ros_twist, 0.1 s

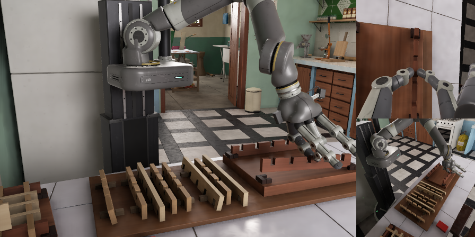R 666 212 96, 26 32 -91, 95 -25 18, 5, tips 0 -16 175, 30 126 156, 0 13 178, -30 126 156. Base. Camera 1189 -522 415, -83 50 -26, 51 86 0

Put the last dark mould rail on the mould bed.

twist: {linear: {x: 0.017, y: 0.007, z: -0.002}, angular: {x: 0.03, y: 0.03, z: 0.04}}
gripper: {position: 0.000}
thumb: {thumb_x: 0.000, thumb_y: 0.000, thumb_z: 0.000}
index: {index_x: 0.000, index_y: 0.000, index_z: 0.000}
middle: {middle_x: 0.000, middle_y: 0.000, middle_z: 0.000}
ring: {ring_x: 0.000, ring_y: 0.000, ring_z: 0.000}
cmd_vel: {linear: {x: 0.000, y: 0.000}, angular: {z: 0.00}}
